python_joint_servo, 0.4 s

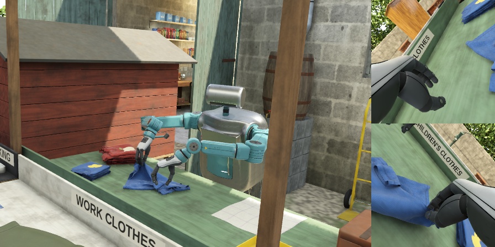R joints 94 46 -73 113 56 -75 50, 589 -157 92, 5 2 -100, 96 27 6, 0, tips 15 43 122, 19 57 125, 4 54 124. L joints 105 35 -85 78 81 -49 11, 700 135 102, 12 -8 -99, -81 56 -14, 34, tips 15 -22 124, 21 -71 126, 4 -71 125. Torso joints 166. Base. Camera 1758 1360 718, -68 -70 -20, -73 68 6
right.servo_j([1.649, 0.805, -1.272, 1.965, 0.981, -1.305, 0.881])
right.gripper.move(0.000)
right.move_thumb(0.015, 0.043, 0.122)
right.move_index(0.019, 0.057, 0.125)
right.move_middle(0.004, 0.054, 0.124)
left.servo_j([1.826, 0.609, -1.491, 1.358, 1.412, -0.863, 0.189])
left.gripper.move(0.034)
left.move_thumb(0.015, -0.022, 0.124)
left.move_index(0.021, -0.071, 0.126)
left.move_middle(0.004, -0.071, 0.125)
torso.move(0.166)
base.move(0.000, 0.000, 0.000)

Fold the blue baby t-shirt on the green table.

right.servo_j([1.678, 0.731, -1.300, 1.938, 0.984, -1.306, 0.885])
right.move_thumb(0.018, 0.064, 0.112)
right.move_index(0.020, 0.039, 0.118)
right.move_middle(0.004, 0.049, 0.121)
left.servo_j([1.831, 0.610, -1.490, 1.360, 1.413, -0.866, 0.190])
left.move_middle(0.004, -0.072, 0.125)
torso.move(0.165)
base.move(0.005, -0.003, -0.040)
